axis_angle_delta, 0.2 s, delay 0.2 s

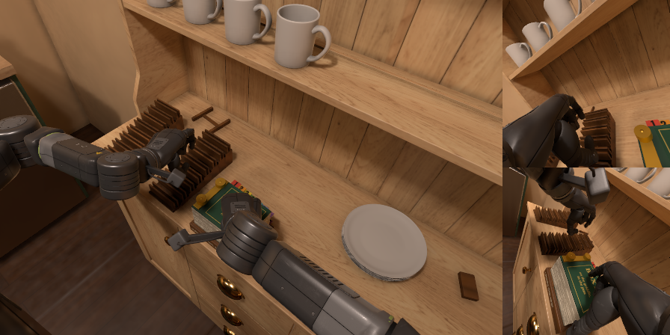R 404 -101 130, 10 9 -99, 80 58 13, 69, tips 16 -10 124, 15 105 124, 6 43 74, -9 40 66, -21 39 59. L 502 82 153, 48 -7 -88, -86 -26 -45, 20, tips 17 -23 106, 17 -71 108, 6 -43 74, -10 -40 66, -22 -39 60. Base. Camera 120 -296 726, 57 31 -76, 51 -86 3

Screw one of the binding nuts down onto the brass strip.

right position: -1.2 -4.0 -0.4; rotation: 0.15 -0.22 0.96 12.5; gripper: 7.1; thumb: 0.0 -0.2 0.0; index: 0.0 0.1 0.0; middle: 0.0 0.0 0.0; ring: 0.0 0.0 0.0; little: 0.0 0.0 -0.1
left position: -0.3 -2.7 0.2; rotation: -0.17 0.35 0.92 21.7; gripper: 2.0; thumb: 0.0 0.0 0.0; index: -0.1 0.0 0.0; middle: 0.0 0.0 0.0; ring: 0.0 0.0 0.0; little: 0.1 0.0 0.0
base: 0.0 0.0 0.0
